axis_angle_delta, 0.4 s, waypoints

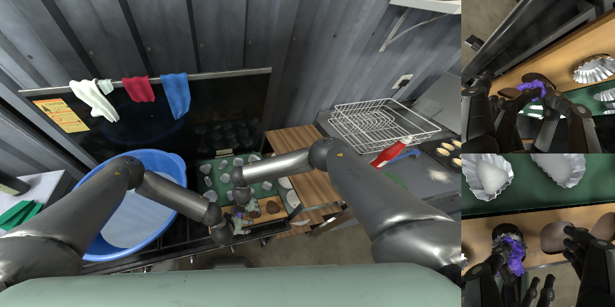R 400 -91 738, 3 -16 -99, 17 -97 16, 86, tips 0 -53 145, 23 50 147, 0 51 147, -23 51 147. L 363 -37 749, 44 -24 -86, 50 86 1, 0, tips 0 18 145, 23 -77 145, 0 1 145, -23 -77 146. Base. Head -2 50. Camera 131 -5 1520, 64 -2 -77, -3 -100 0

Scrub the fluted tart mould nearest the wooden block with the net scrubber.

right position: 0.1 -1.2 -0.3; rotation: -0.99 -0.03 0.16 1.1; gripper: 8.7; thumb: 0.0 0.0 0.1; index: 0.0 0.0 0.0; middle: 0.0 0.1 0.0; ring: 0.0 0.0 0.0
left position: 0.3 -0.9 0.0; rotation: -0.85 -0.48 -0.21 0.1; thumb: 0.0 -1.4 -0.6; index: 0.0 0.0 -0.1; middle: 0.0 1.8 -1.1; ring: 0.0 0.0 -0.1
base: 0.0 0.0 0.0
